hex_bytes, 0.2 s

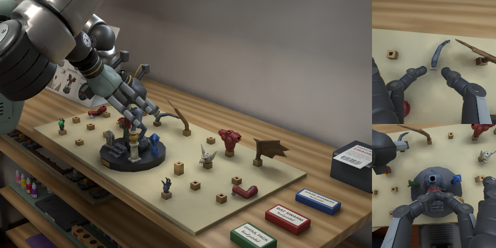R -163 475 1242, 42 82 39, 65 2 -76, 0, tips 0 -4 143, 23 88 140, 0 7 145, -23 89 140. L -108 574 1466, 48 76 43, 67 0 -75, 25, tips 0 22 145, 23 -101 131, 0 -20 147, -23 -103 129. Base. Camera 638, 0 39 92, 100 0 0

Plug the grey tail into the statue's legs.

7F87FB789800800800FFF8007C38248008247DC80084383C8008237F08158058C0815806814CBD8008008008008008008008008008008008008067FF7FF
